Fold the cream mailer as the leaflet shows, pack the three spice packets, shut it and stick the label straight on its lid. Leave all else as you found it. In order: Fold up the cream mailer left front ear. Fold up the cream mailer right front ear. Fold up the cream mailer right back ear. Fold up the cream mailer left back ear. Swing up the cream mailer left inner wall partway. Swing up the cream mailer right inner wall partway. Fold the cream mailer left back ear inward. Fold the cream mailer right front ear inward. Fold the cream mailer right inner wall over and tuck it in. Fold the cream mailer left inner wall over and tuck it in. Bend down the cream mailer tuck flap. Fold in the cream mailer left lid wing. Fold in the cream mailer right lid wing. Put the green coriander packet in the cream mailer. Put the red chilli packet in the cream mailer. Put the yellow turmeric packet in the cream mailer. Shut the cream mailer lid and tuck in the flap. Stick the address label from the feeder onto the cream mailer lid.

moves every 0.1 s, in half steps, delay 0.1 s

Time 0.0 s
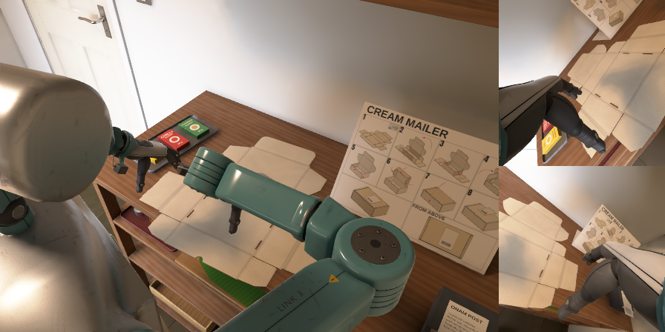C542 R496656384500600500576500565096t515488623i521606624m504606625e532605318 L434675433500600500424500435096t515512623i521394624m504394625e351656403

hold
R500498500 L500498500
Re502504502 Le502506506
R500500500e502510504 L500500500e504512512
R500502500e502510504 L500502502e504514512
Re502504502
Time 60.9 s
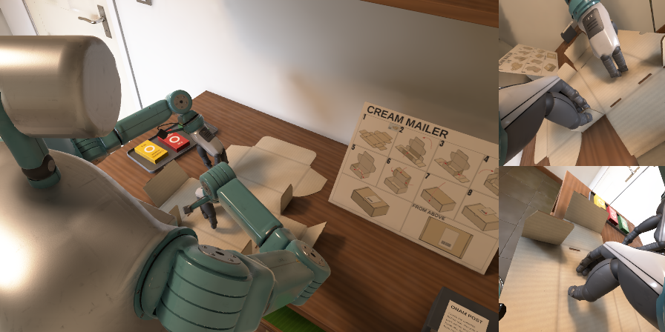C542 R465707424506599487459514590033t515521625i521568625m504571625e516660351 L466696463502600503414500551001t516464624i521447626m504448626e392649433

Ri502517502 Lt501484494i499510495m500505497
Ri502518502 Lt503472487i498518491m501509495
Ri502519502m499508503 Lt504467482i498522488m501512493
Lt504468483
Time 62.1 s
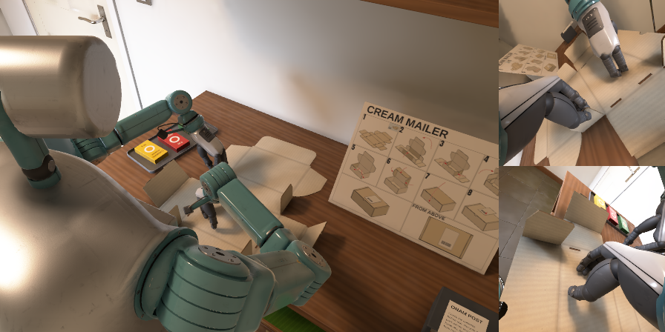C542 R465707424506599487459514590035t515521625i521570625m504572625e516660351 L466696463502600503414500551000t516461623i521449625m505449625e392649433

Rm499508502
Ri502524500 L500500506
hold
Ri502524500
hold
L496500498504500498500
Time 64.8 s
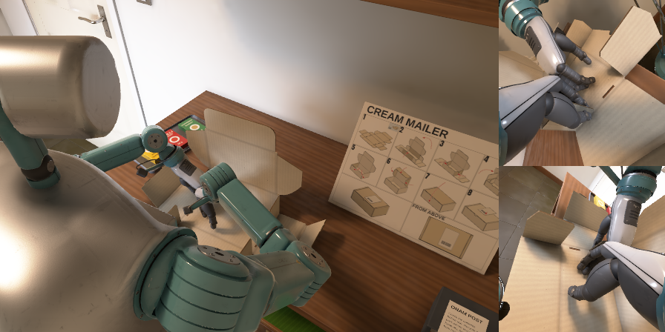C542 R466706422507599487458515590038t515522624i521577626m504573625e518660350 L457707447512598518414501551000t516461624i521450625m508450624e369663422

R530430454508480494500t501515497i499486498m500495499e558472476 Lt507467482m497513493
R538424442512474494500t501514497i499489498m500495499
R542430436514470492500t499492502i500502501m500501501 Lm498512494
R544436432516468492500m500503501 Lm500509496
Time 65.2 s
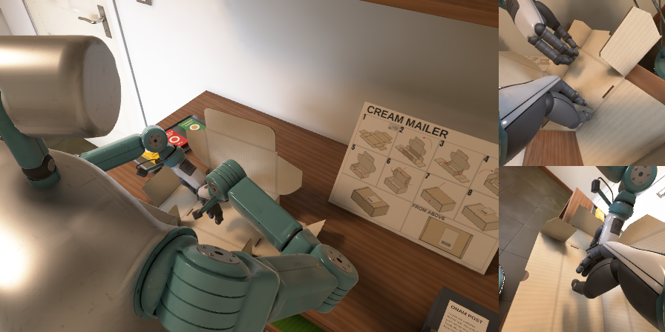C542 R473691411513599497444509582017t516534622i520565624m504568624e531655343 L457707447512598518414501551000t515461623i521450625m504449624e369663422

R548448426518462492500t499488502
R554464422520458492500
R558486422524456492500
R558506428526458488500
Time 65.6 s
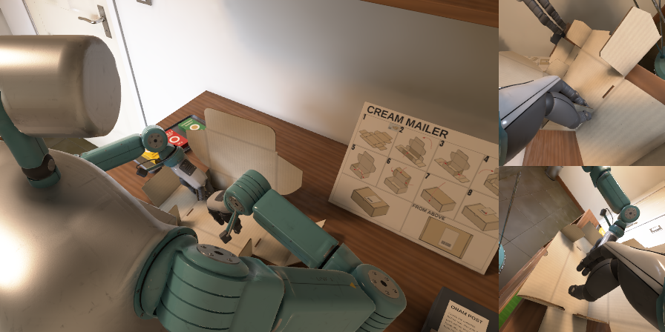C542 R484683396517597517423502564033t515523624i521571625m504571625e545646323 L456707447512598518414501551000t515461623i521450625m503449625e369663422

R544540452532470482500
R526564480538484478500t500503500i500497500m500497500
R514564500534492480500t500505500i500495500m500495500
R510548510524498484500t500505500i500494500m500495500
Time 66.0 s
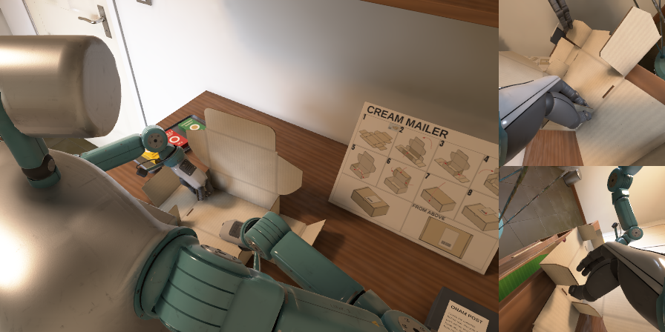C542 R491693390525586543414499551029t515525624i521568626m504569625e546645304 L456707447512598518414501551000t515461623i521450625m503449625e369663422

R506526510512500492500t500504500i500494500m500495500
Rt500504500i500494500m500495500
R502502502t500504500i500494500m500495500
Rt500504500i500494500m500495500
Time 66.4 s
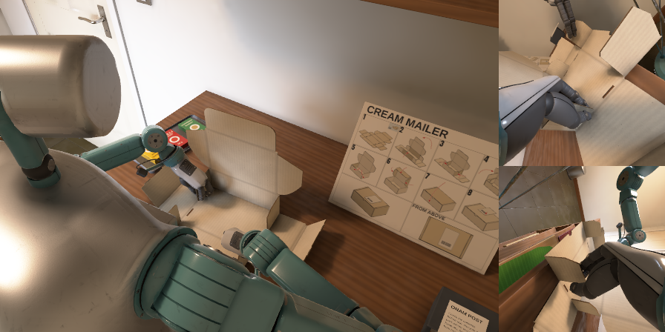C542 R491696392528583548414500551017t515530624i521561626m504562625e545647303 L456707447512598518414501551000t515461623i521450625m503449625e369663422

Rt500504500i500494500m500495500
Rt500504500i500494500m500495500
Rt500504500i500494500m500495500
Rt500504500i500495499m500494499
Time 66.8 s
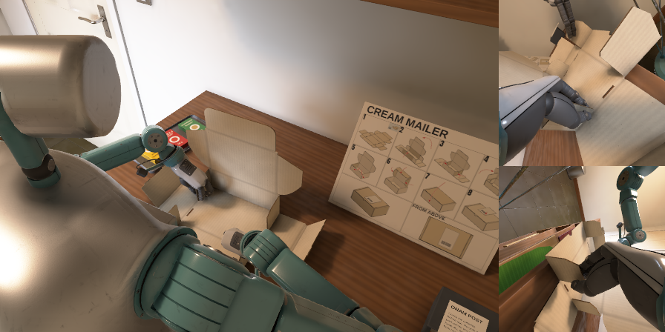C542 R491696392528583548414500551005t515535624i521554626m504556626e545647303 L456707447512598518414501551000t515461623i521450625m503449625e369663422

Rt500504500i500496499m500494500
Rt500501500m500499500
Rt501513495i499490496m500498498
Rt503525489i498482492m500494496
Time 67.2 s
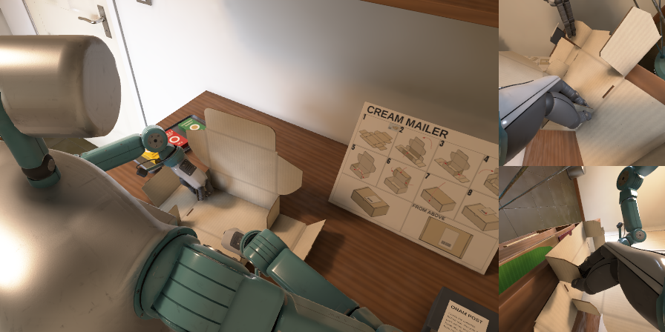C542 R491696392528583548414500551000t515537624i521552626m504552625e545647303 L456707447512598518414501551000t515461623i521450625m503449625e369663422

Rt504533483i497476487m501490494
Rt504531484
Rt504531484i497475487
hold
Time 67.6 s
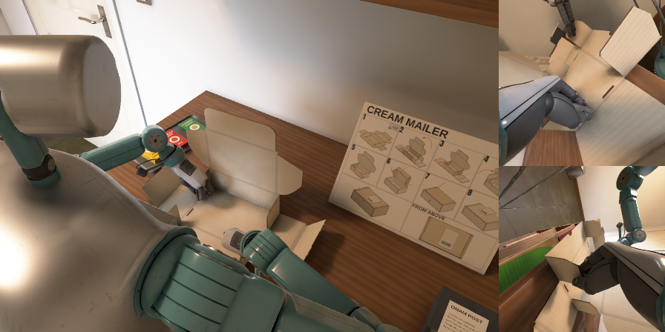C542 R491696392528583548414500551000t516539623i522551625m506551624e545647303 L456707447512598518414501551000t515461623i521450625m503449625e369663422

R502500502496500502500i497475487
R506498508488500506500
R510498516480500510500
R512498522474500514500
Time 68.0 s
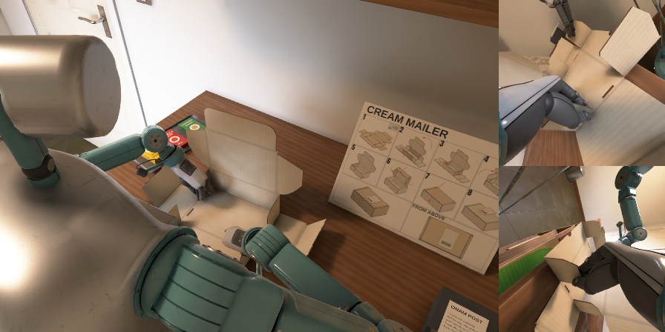C542 R492696393525588542414500551000t516539624i521551626m506551624e546646306 L457707447512598518414501551000t515461623i521449625m503449625e369663422

R514500524472500516500
R516500524470500518500
R516502524470500518500
R516506526468500518500
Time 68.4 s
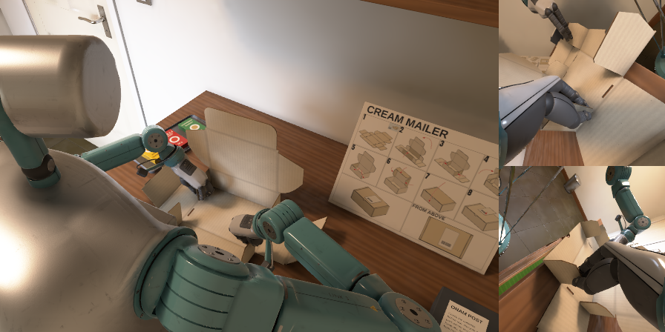C542 R494695396513597523414500551000t516539624i521550625m506551623e548642316 L457707447512598518414501551000t515461623i521449625m503449625e369663422

R516510526468500516500
R518512526470502516500
R518516524470502518500
R518520524468500518500
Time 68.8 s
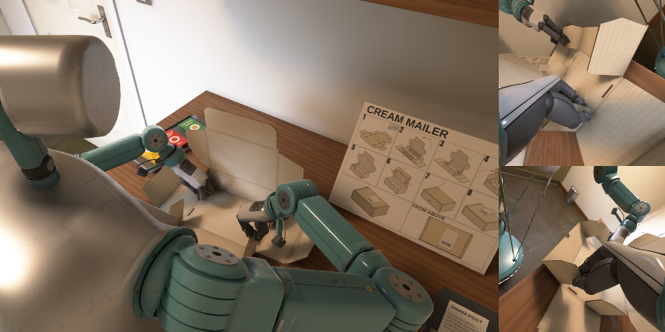C542 R496695400502600504414500551000t516539624i521550625m506551623e548641323 L457707447512598518414501551000t515461623i521449625m503449625e369663422

R516522522468500518500
R514526520468500516500
R512528518470500516500
R512530516476500512500
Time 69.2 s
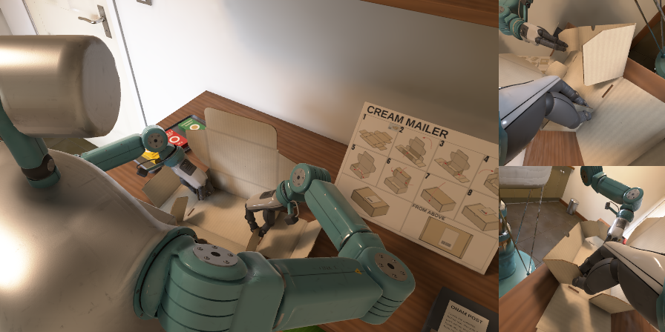C542 R499696405488597481414499551000t516539624i521550625m506551623e543642336 L457707447512598518414501551000t515461623i521449625m503449625e369663422

R512538514484500508500
R512548514
R512558510494500500500
R510564504
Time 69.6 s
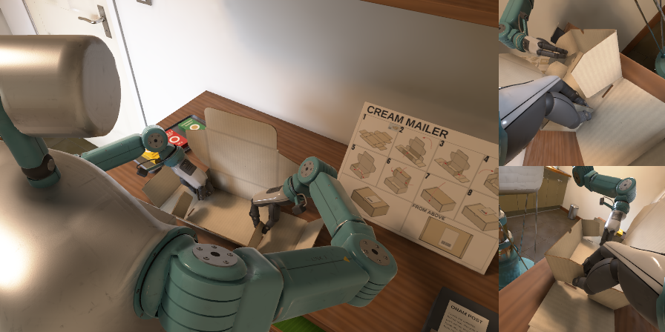C542 R501701409483595474414499552000t515539623i521550625m506552624e539644343 L457707447512598518414501551000t515461623i521449625m503449625e369663422

R504558498498498498500 L496516500506500502500
L496518500518496502500t507468483
R500522492 L494518498528494500500
L494520498532494500500
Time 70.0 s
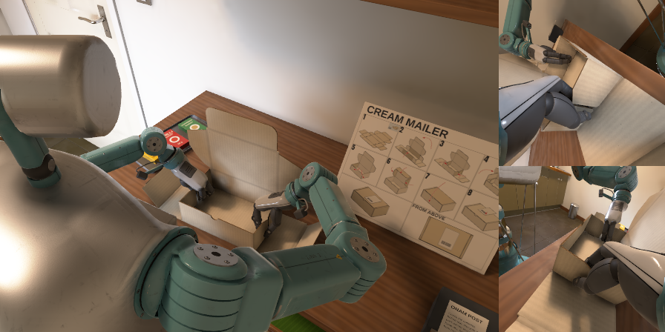C542 R502705410483595474414499552000t515539623i521550625m506551624e537646344 L457707446512596527413497550000t515461623i521449625m503449625e368663421

L494520498532494500500
L494522498532494500500
L494522500532494498500
L492524500532496494500t505468483m502511493
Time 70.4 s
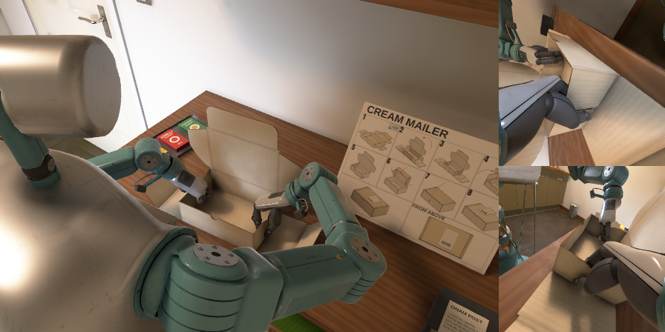C542 R502706410483595474414499552000t515539623i521550625m506551624e537646344 L457707446514585550411489544000t515462624i521450625m503449625e362667415

L490524500532498488500
L490524500534498486500
L490524502528496492500
hold
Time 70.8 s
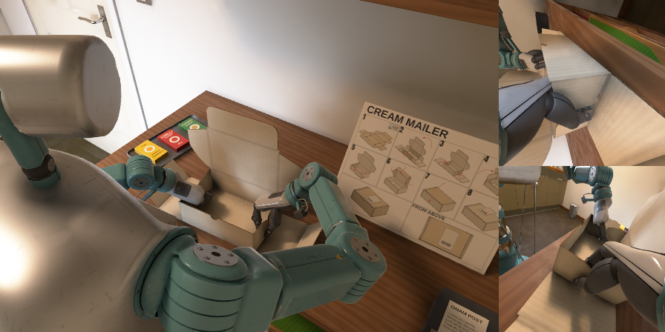C542 R502705410483595474414499552000t515539623i521550625m506551624e537646344 L457707446523571566409490541000t514462624i521450625m506449625e357670408

L492520506506498504500
L492520506504498504500
hold
hold
R500512492t503525489i498481491m499492496
